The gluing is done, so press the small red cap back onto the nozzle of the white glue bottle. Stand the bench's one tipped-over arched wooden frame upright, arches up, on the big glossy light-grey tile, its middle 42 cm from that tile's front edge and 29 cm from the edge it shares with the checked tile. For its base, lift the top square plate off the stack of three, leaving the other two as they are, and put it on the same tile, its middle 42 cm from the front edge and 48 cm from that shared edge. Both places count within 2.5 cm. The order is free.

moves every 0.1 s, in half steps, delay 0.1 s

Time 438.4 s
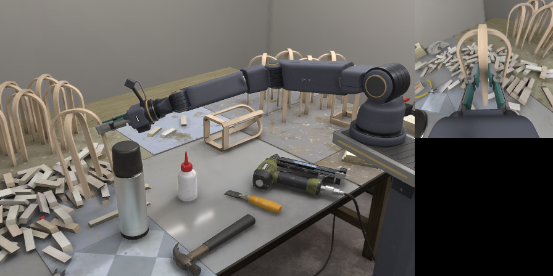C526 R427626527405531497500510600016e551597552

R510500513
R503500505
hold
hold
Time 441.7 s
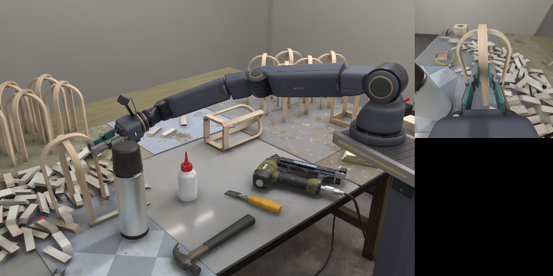C526 R422635512421524443440490579016e536597535

R505500509
R507500508
R507500508
hold
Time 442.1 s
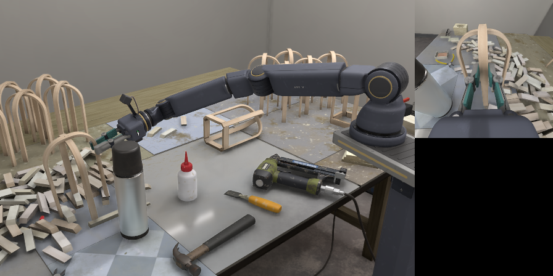C526 R423635514421524443440490579016e538597537

hold
hold
R497492498
R497482495
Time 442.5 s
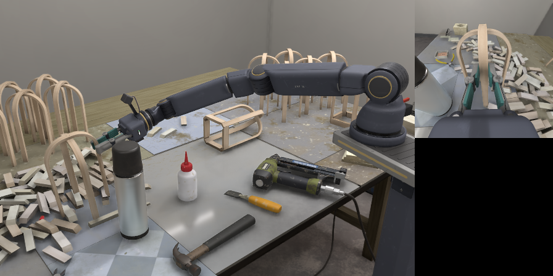C526 R423635515421524443440490579016e538597537

R499480492498500499500
R505482491497500498500
R517486488495502496500
R527492485493504492500
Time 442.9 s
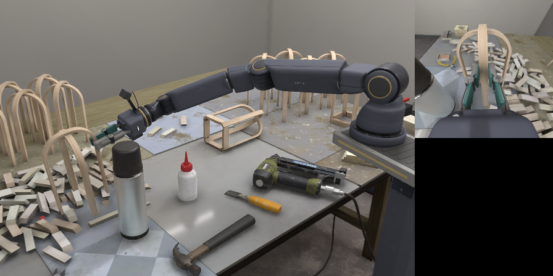C526 R424631513422524443440492579016e538593538

R532494485492504491500
R532498485493504492500
R520504490497502495500
R509512495498500496500
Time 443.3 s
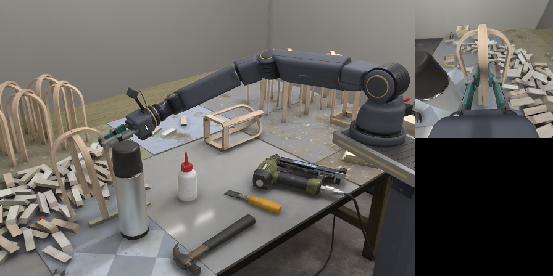C526 R430630509421526445442499582016e544588546

R503516500
R500516500
R499510502
R500504500
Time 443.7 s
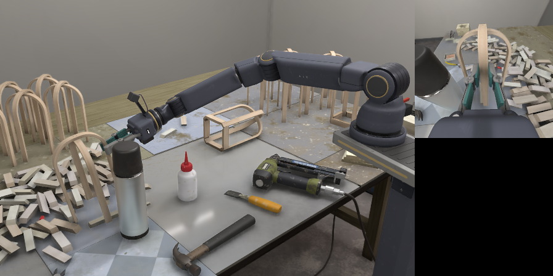C526 R431634509421527444442500582016e545590547

hold
hold
R496500502
R493502502
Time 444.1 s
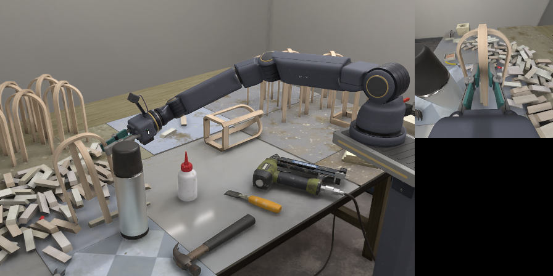C526 R431634509421527444442500582016e544590546

R492502504
R492500504
R490500503
R490500503
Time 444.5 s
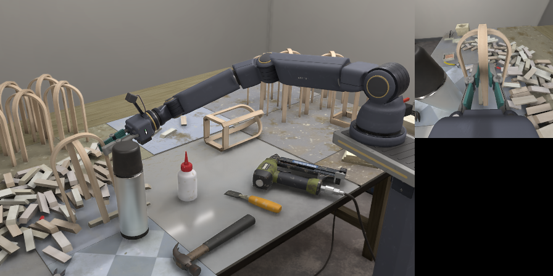C526 R429634510422527444442500582016e543591544

R491500505
R492500504
R492500504
R490500503
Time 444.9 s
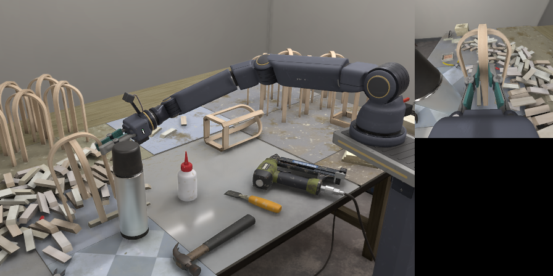C526 R427634511422527444442500582016e541591542

R494498495
R495498486
R488498486
R481498488
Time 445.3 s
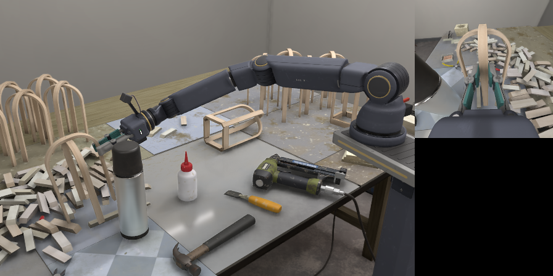C526 R425634509422527444442500582016e539591540

R480500490
R482500491
R488500493
hold
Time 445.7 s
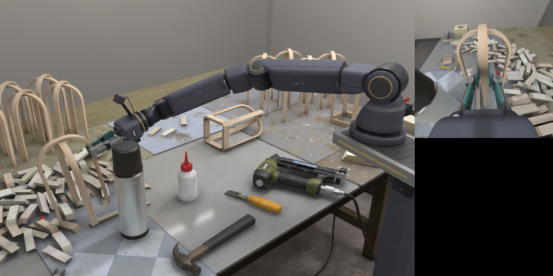C526 R421634507422527444442500582016e536592536

hold
hold
R497500510502502504500
R494502521502504507500
R496504525502504507500
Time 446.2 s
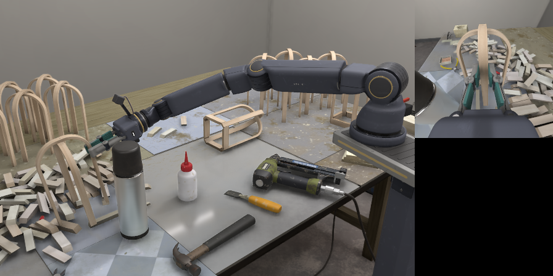C526 R421634508420526445443499582016e536594535

R499504524505502507500
R503504522505502507500
R505504519505504507500
R506502515
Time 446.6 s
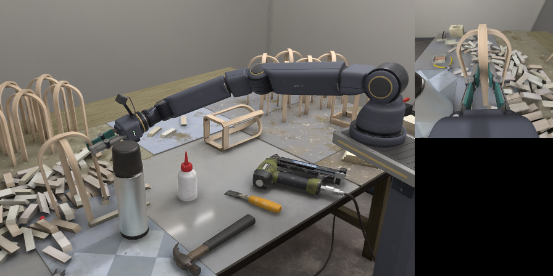C526 R420635513418525448445494583016e537596536

R506502512
R505500509
R505500509
R505500509
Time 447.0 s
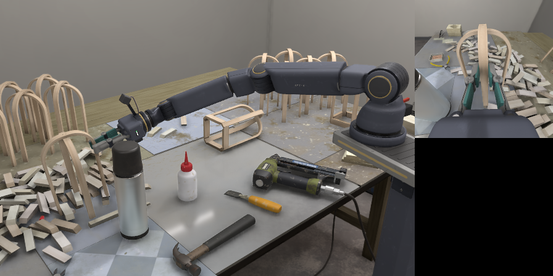C526 R422635516417524449446492584016e539596539

R505500507
R502500497
R499500489
R502500484
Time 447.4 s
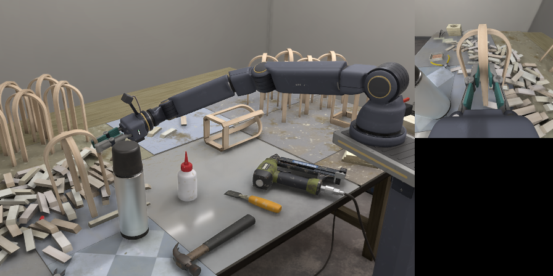C526 R423635516417524449446492584016e539596539

R509498482
R511498483
R511498483
R511498486499498502500
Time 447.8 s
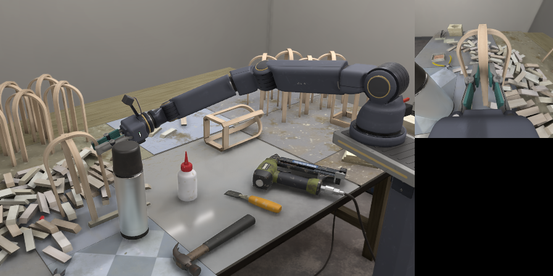C526 R424635513417524449446492584016e541595542

R512498491
R511500499
R509502505
R508502509
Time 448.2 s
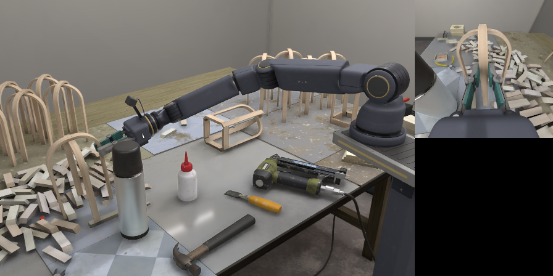C526 R427635511418523448446492583016e543595545

R507500508
R508500506
R508500506
R508500506
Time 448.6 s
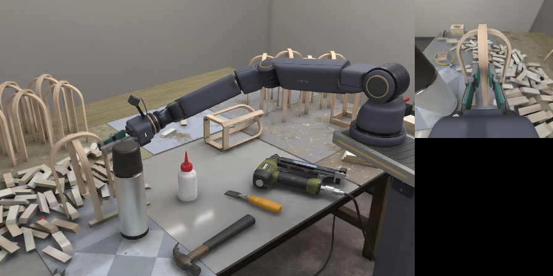C526 R428635513418523448445492583016e545595546

R508500506
R505500504
hold
R500500500
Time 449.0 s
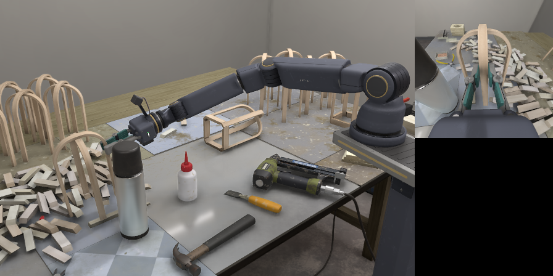C526 R430635514418523448445492583016e546594547

hold
R498498499
R494494495
R488488493500502500500
R479482491500506497500
R473480492499510494500
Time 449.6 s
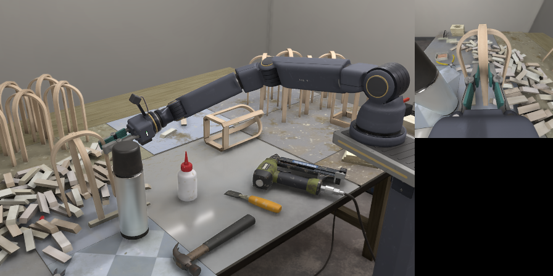C526 R428634513417524449446492584016e544592546

R470480489498512493500
R469480488497514495500
R466482488497516495500
R462486490495518493500
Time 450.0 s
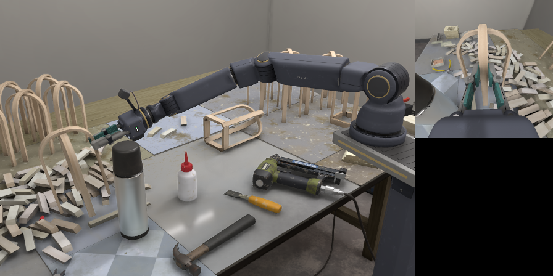C526 R421629510414527457454496589016e539588540

R457490489493522492500
R453492491492526491500
R452496493491528493500
R452496493492526494500
